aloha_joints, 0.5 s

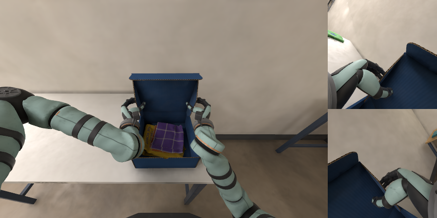R joints 25 11 -25 133 -10 -87 148, 510 -121 297, 87 49 -6, 49 -87 0, 34, tips 13 16 104, 18 63 105, 4 62 105. L joints 96 50 -99 133 125 142 -32, 508 106 297, 88 -47 -6, -47 -88 0, 34, tips 12 -16 104, 18 -63 106, 3 -62 105. Torso joints 250. Base. Head 0 35. Camera 143 0 584, 75 0 -67, 0 -100 0
[1.669, 0.877, -1.735, 2.329, 2.181, 2.482, -0.553, 0.43, 0.012, -0.016, 0.104, 0.018, -0.063, 0.106, 0.003, -0.062, 0.105, 0.436, 0.183, -0.438, 2.324, -0.181, -1.521, 2.574, 0.42, 0.013, 0.016, 0.104, 0.018, 0.063, 0.105, 0.004, 0.062, 0.105, 0.250, 0.000, 0.000, 0.000, -0.001, 0.610]

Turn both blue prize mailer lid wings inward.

[1.732, 0.797, -1.910, 2.402, 2.002, 2.740, -0.613, 0.42, 0.012, -0.016, 0.104, 0.018, -0.060, 0.105, 0.004, -0.062, 0.105, 0.301, 0.223, -0.513, 2.407, -0.231, -1.506, 2.591, 0.42, 0.013, 0.016, 0.104, 0.018, 0.061, 0.105, 0.003, 0.063, 0.105, 0.250, 0.000, 0.000, 0.000, -0.001, 0.612]
